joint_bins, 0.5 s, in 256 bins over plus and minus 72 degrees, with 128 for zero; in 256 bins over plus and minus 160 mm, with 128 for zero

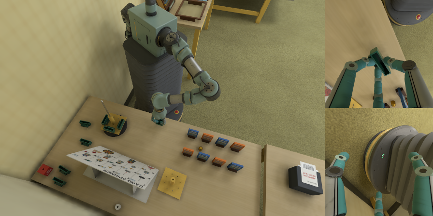R joints -20 37 -57 45 -55 32 37, -78 -313 407, -12 48 -87, 42 82 39, 142, tips 0 -82 147, 71 41 147, -71 41 147. L joints 71 81 -101 128 -135 81 -121, 304 393 808, 1 0 -100, -86 -51 -1, 20, tips 0 21 147, 13 -10 145, -13 -10 145. Torso joints 363. Base. Camera 633 820 1820, -34 -41 -85, -76 65 -1

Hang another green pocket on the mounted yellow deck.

128 128 128 128 128 128 128 255 128 128 128 128 128 128 128 128 128 137 91 135 115 130 147 142 9 128 128 128 128 128 128 127 129 129 128 128 128 128
